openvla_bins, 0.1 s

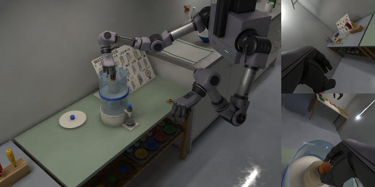R -175 -116 1770, 3 82 57, 26 55 -80, 28, tips 15 25 124, 22 69 126, 5 68 125, -11 40 66, -27 37 60. L 170 117 1241, -13 96 27, 92 1 40, 24, tips 15 -27 124, 22 -67 126, 5 -66 125, -11 -40 66, -27 -38 59. Base. Camera 1245, -3 -82 -57

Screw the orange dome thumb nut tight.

128 128 128 129 158 147 22 130 139 122 128 123 126 128 122 125 128 128 126 128 128 126 128 128 128 128 128 128 65 128 128 128 128 128 128 128 128 128 128 128 128 128 128 128 128 128 128
